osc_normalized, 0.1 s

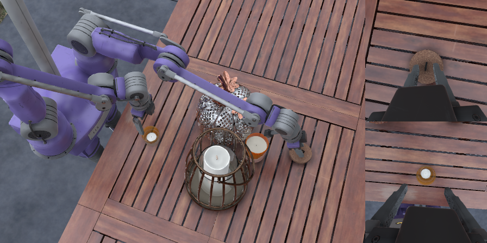R 265 -15 170, 0 0 -100, 0 -100 0, 80. L 814 118 47, 39 10 -91, 25 -97 0, 30. Camera 659 -505 1410, -20 39 -90, 93 36 -5

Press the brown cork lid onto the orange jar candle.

[0.000, 0.000, 0.000, 0.000, 0.000, 0.000, -0.99, 0.000, 0.000, 0.000, 0.000, 0.000, 0.000, 1.00]
